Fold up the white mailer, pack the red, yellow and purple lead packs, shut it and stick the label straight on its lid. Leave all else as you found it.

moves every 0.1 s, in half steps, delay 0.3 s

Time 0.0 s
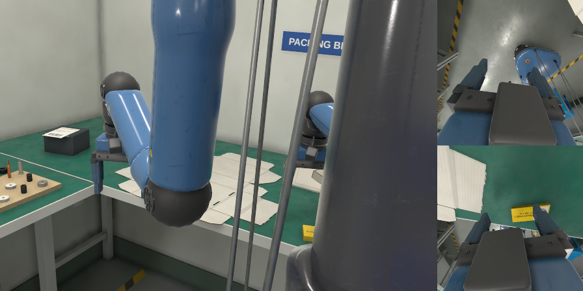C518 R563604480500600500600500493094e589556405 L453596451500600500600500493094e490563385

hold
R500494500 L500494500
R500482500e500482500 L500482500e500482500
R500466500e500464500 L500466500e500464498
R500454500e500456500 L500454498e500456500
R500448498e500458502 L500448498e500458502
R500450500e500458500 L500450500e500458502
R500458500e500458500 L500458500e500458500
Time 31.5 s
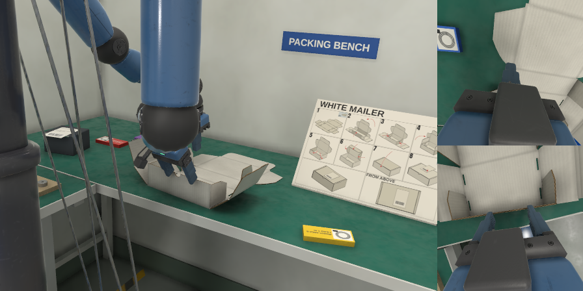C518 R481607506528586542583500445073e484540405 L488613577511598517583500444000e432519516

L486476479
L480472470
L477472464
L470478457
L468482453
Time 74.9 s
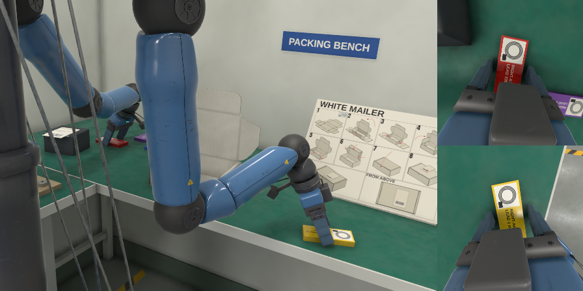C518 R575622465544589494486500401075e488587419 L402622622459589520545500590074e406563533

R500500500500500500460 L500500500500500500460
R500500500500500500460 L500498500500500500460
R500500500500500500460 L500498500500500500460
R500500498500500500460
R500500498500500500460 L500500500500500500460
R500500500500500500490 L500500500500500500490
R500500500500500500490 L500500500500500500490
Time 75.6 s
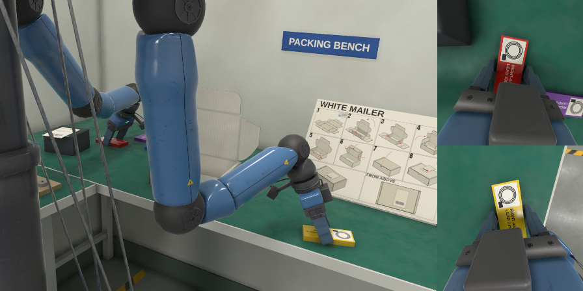C518 R575622465544589494486501401054e488587419 L402622623459589520545500589055e406563533

R500500500500500500490 L500500500500500500490
hold
R500496500 L500498500
R500490500 L500492500
R500476500 L500476500
R500464500 L500464496500502500500
R495464506500492500500 L506464476500508500500
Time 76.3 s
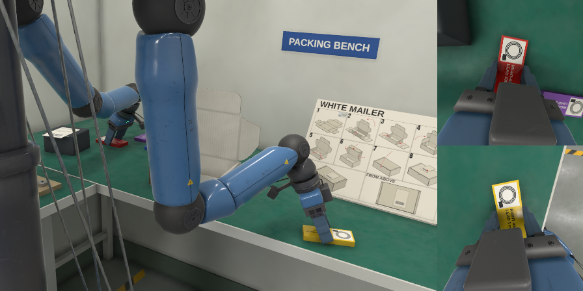C518 R575622465544589494486500401053e488587419 L402622623459589520545500589053e406563533

R489468515500480500500 L514472455500518500500
R475476528500472500500 L530478434500526500500
R465480539500466500500 L543478419500532500500
R460484545500464500500 L548476412500534500500
R460488547500464500500 L548474412500534498500
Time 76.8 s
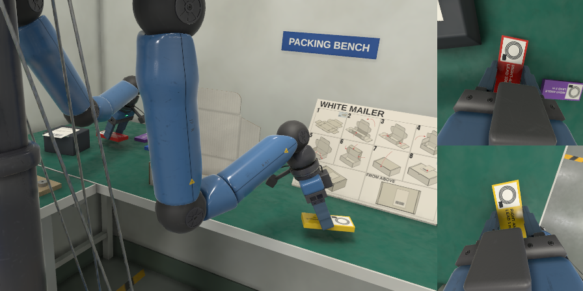C518 R572613468545589500499500400053e488587420 L406613614463589526556499583053e405571522

R458490547500464500500 L546474412500536498500
R458488547500464500500 L542474411500536500500
R460486545500464500500 L540476407500534500500
R458486547502464500500 L540478405500534500500
R458488547502464502500 L542480407500536500500
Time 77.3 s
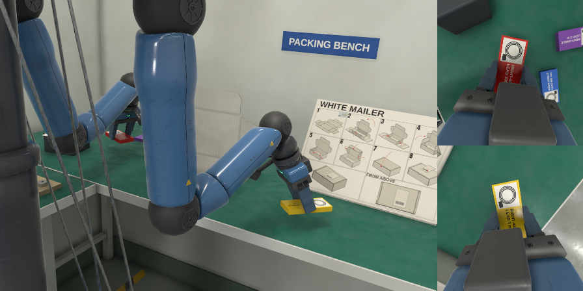C518 R561609481543589515534500406053e485587418 L418606589474589538580498560053e403582499

R458486545500462502500 L544482407498536500500
R458484545500462500500 L548484410498534502500
R458484547500464500500 L554486412500534502500
R458484547500464500500 L562486415500536500500
R458484545502464500500 L567486419500536500500
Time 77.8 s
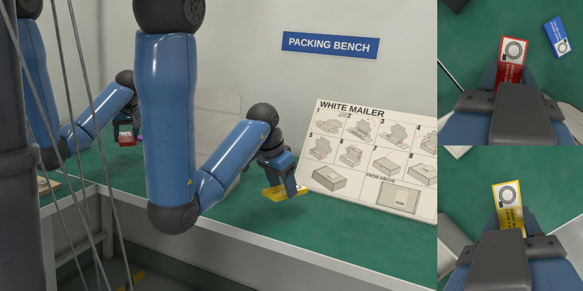C518 R549605494534589529565500424053e485587419 L430600564488589544595498530053e397586481

R456482542502464502500 L579488426500536500500
R458482541500464502500 L586490437498536500500
R467486537500470500500 L594492452498536500500
R474490528500478500500 L601496465498536500500
R485494515500488500500 L608498481498536500500
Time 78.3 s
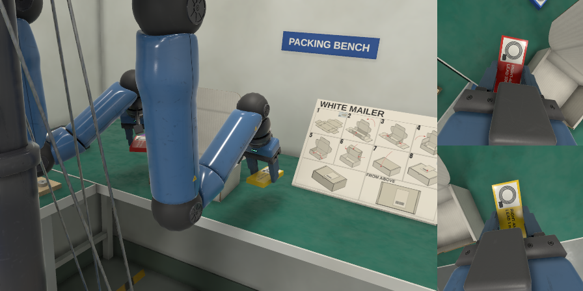C518 R537601506522589539587500450053e487586423 L450596543502589546600499497053e394587476

R496498504 L607504495500534502500
L586514505500530500500
L561522511500524500500
L531516509500514498500
L510506503
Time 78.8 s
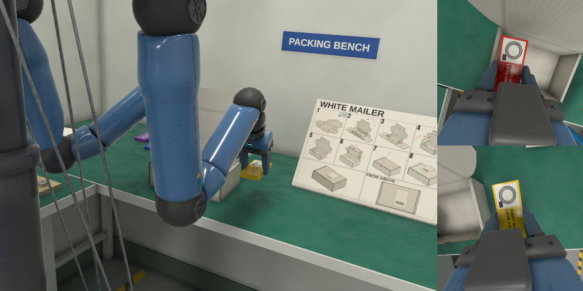C518 R533599510518589541592500460053e488586425 L477597539515589543594500466053e407585481

hold
hold
hold
hold
L502498500
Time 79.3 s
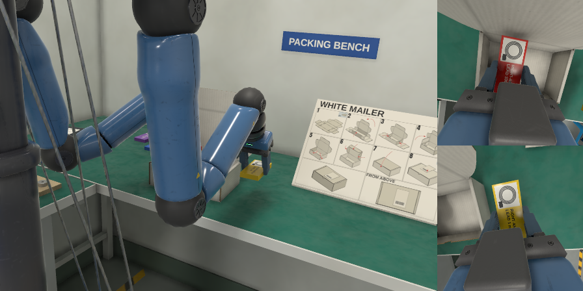C518 R533599510518589541591500460053e488586425 L481599540519589542592500460053e408585482

hold
R500498500 L500498498
hold
hold
hold
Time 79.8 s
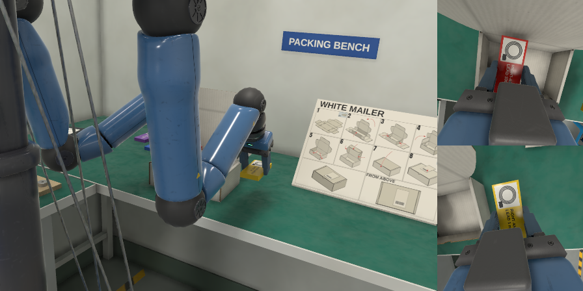C518 R533599510518589541591500460053e488586425 L481599540519589542592500460053e408585482

L498536498500498502500
L498574498
L498584498500498500500
L498574498
L498554498
L500532500
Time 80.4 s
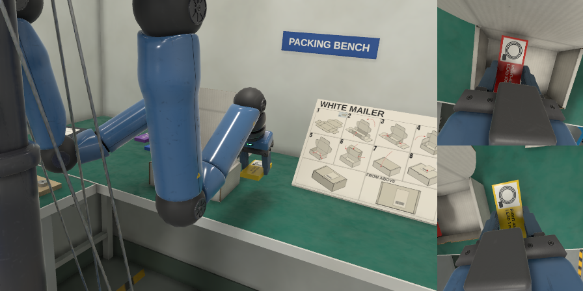C518 R533599510518589541591500460053e488586425 L481610540517589542592501461053e404586480

L500518500
L498510500
hold
L500500500
hold
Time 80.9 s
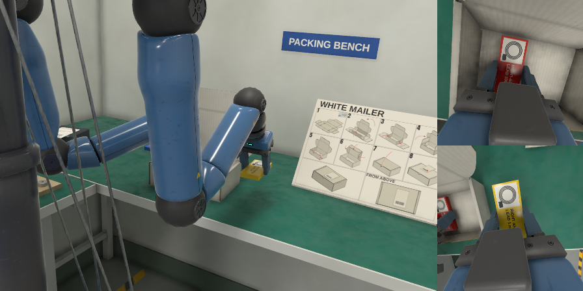C518 R533599510518589541591500460053e488586425 L481621539517589542592500461053e401586479

hold
L500500500500500500522
hold
L500498498
L500494498
L500484500
L500468500
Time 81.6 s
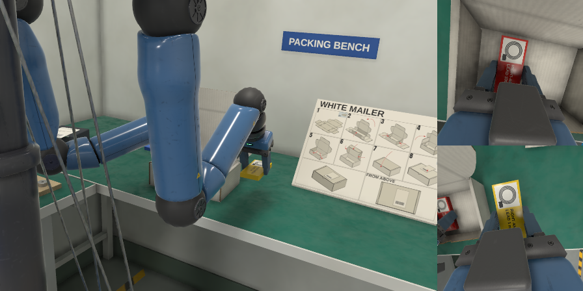C518 R533599510518589541591500460053e488586425 L481621539517589542592500461071e401586479

L500448500
L500430500
L500422500
R496498500 L496424502
R474490496 L475446510
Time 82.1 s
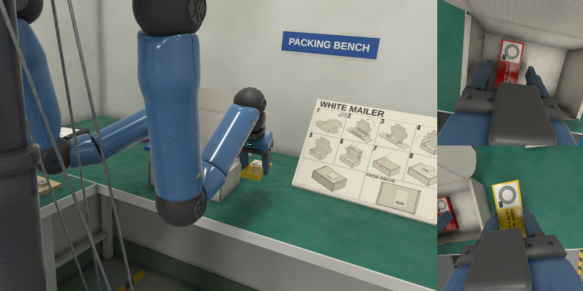C518 R533599510518589541591500460053e488586425 L481610539517589542592500461075e404586480

R449482492500498500500 L452472522498500500500
R424480497 L429492534
R405484508 L412500543496502500500
R401494526 L407506550
R412500545502498500500 L411510555498500502500
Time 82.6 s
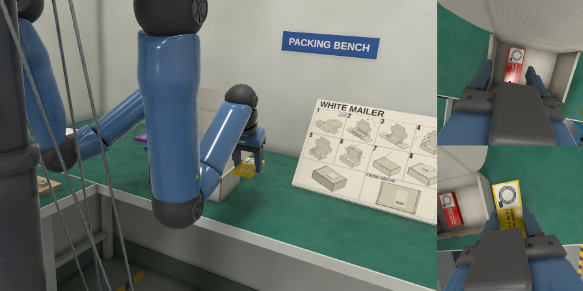C518 R523596509518589541592500460053e485587423 L471598544518590541592499461075e403586481

R432508568 L418514563498500502500
R451514584 L424516570
R471520578500498502500 L433518579500502500500
R487526561 L442518587500502500500
R495546532 L454516592
